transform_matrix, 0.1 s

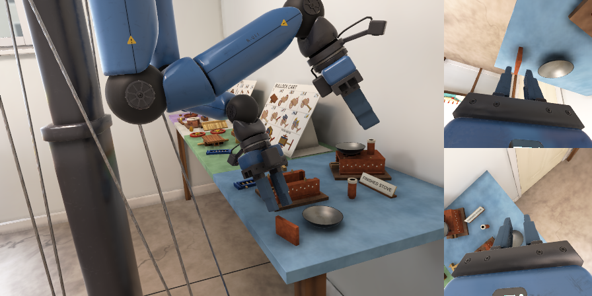R 466 -187 257, 48 -17 -86, -34 -94 0, 26. L 308 -131 78, 22 -45 -87, 89 45 0, 28. Base. Camera 154 -698 376, 7 96 -27, 99 -10 -9
right matrix: 0.808 -0.342 0.480 0.466 -0.296 -0.940 -0.171 -0.187 0.510 -0.004 -0.860 0.257; gripper: 0.026
left matrix: -0.390 0.893 0.225 0.308 0.773 0.450 -0.448 -0.131 -0.501 -0.001 -0.865 0.078; gripper: 0.028
base: 0.000 0.000 0.000

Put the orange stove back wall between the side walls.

right matrix: 0.808 -0.342 0.480 0.466 -0.296 -0.940 -0.171 -0.187 0.510 -0.004 -0.860 0.256
left matrix: -0.387 0.895 0.223 0.309 0.774 0.446 -0.449 -0.132 -0.501 -0.001 -0.865 0.076
